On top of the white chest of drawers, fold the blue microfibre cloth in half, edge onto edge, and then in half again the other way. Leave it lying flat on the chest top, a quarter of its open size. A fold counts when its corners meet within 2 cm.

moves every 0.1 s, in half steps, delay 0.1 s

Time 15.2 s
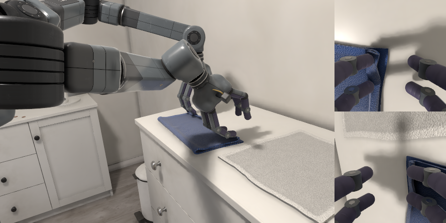C518 R543574440554580525427560466049t522466676i522534676m478534676r478466676e451506331 L521579499499600500591501541049t522534676i522466676m478466676r478534676e422480516

R524462504499500504500t500479500i500521500m500520500r500480500 L517470506500516498500
R516466494498500508500t500479500i500522500m500522500r500478500 L504480501500526498500
R510472484496500509500 L495486497500534498500
R506476477496502509500 L488490497500536498500e487498503
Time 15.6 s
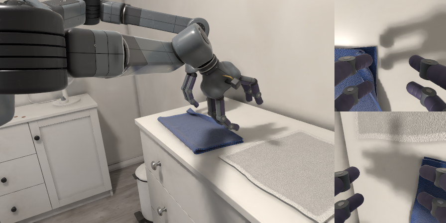C518 R547567439550583523424555465095t522443676i522556676m478556676r478443676e451503335 L523574500501600500597500524052t522535676i522465676m478465676r478535676e421479516

R505474472496502509500 L486492497499536498500
R502476468496500509500t500499500 L483492494499534498500
R501478465496500509500 L481492493500534498500
R500480459496500509500 L479492495500536500500
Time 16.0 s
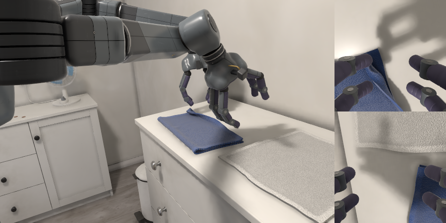C518 R547562433544587520421549464099t522441676i522559676m478559676r478441676e452499333 L520572499502600499600498497052t522535676i522465676m478465676r478535676e417477516

R499480456495500511500 L477494494498536500500
R495482453495502511500e504482476 L475496492498536500500
R493482453495502511500e501482471 L473494491499534498500
R492484451495500511500e503486470 L473494493499534498500e475488500
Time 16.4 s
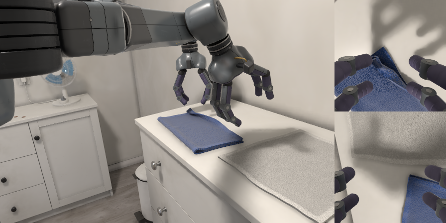C518 R546558423538591517417541463099t522441676i522559676m478559676r478441676e453496327 L514571497503600498595497469052t522535676i522465676m478465676r478535676e413474516

R490486448495500511500 L471496493500536500500
R491488446496500509500 L471496491500536500500
R491486446496500509500 L471494491499534498500
R488490448495500511500 L471498493499534498500
